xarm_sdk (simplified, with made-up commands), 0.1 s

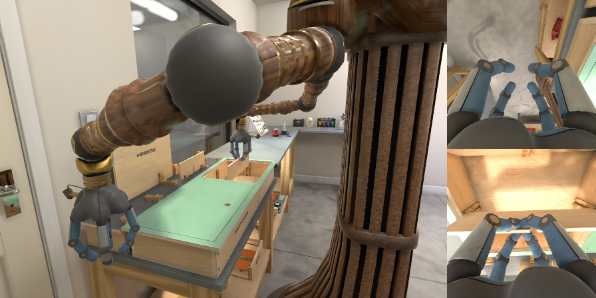R 507 -439 68, 2 2 -100, 74 67 3, 8, tips 0 -15 175, 11 -4 174, -2 13 175, -13 3 175. L 562 531 72, 0 0 -100, 71 -71 0, 47, tips 0 33 179, 34 0 179, 0 -33 179, -34 0 179. Base. Camera 77 938 452, 36 -91 -22, -93 -36 -3
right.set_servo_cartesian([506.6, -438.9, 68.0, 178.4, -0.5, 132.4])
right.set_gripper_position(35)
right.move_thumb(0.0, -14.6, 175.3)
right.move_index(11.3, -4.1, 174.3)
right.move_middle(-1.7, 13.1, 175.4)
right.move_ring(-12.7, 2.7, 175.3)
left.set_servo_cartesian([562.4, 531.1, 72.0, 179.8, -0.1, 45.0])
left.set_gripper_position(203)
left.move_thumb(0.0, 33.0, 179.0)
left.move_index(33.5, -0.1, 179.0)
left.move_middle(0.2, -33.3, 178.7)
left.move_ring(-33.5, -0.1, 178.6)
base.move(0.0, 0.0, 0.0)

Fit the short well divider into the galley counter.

right.set_servo_cartesian([506.4, -438.2, 63.1, 178.4, -0.5, 132.5])
right.set_gripper_position(0)
right.move_thumb(-3.0, 13.4, 154.2)
right.move_index(-19.8, 20.0, 147.3)
right.move_middle(9.3, -24.8, 143.5)
right.move_ring(24.4, -19.2, 142.3)
left.set_servo_cartesian([562.4, 531.2, 71.9, 179.9, -0.1, 45.0])
left.move_thumb(0.0, 33.0, 179.1)
left.move_index(33.5, -0.1, 179.1)
left.move_middle(0.2, -33.4, 178.7)
left.move_ring(-32.8, 0.1, 177.7)
base.move(-0.1, -0.1, 0.0)
